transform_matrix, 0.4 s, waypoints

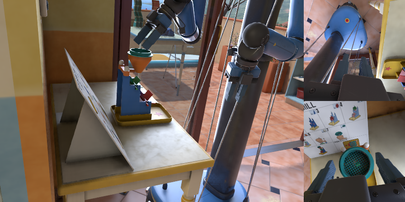R 410 -125 306, 59 -17 -79, -29 -96 -1, 94. L 218 178 172, -11 -18 -98, 85 -53 0, 27. Base. Camera 945 648 471, -57 -72 -39, -81 59 9
right matrix: 0.756 -0.285 0.589 0.410 -0.232 -0.958 -0.166 -0.125 0.612 -0.011 -0.791 0.306; gripper: 0.094
left matrix: 0.518 0.848 -0.111 0.218 0.829 -0.529 -0.179 0.178 -0.211 0.001 -0.978 0.172; gripper: 0.027
base: 0.000 0.000 0.000

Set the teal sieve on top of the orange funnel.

right matrix: 0.756 -0.285 0.589 0.438 -0.232 -0.958 -0.166 -0.124 0.612 -0.011 -0.791 0.364
left matrix: 0.518 0.848 -0.111 0.218 0.829 -0.529 -0.179 0.178 -0.211 0.001 -0.977 0.172
